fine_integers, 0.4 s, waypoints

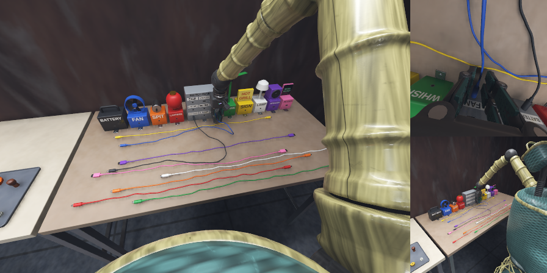R 814 -237 40, 12 0 -99, 2 100 0, 23. Base. Head -13 44. Camera 130 -18 590, 70 -16 -70, -22 -98 0
81376,-23738,3975,319,30175,18,2279,0,0,0,-2210,7749

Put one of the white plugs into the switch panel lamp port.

80818,-23635,4718,337,30166,8,4604,23,0,5,-2211,7747
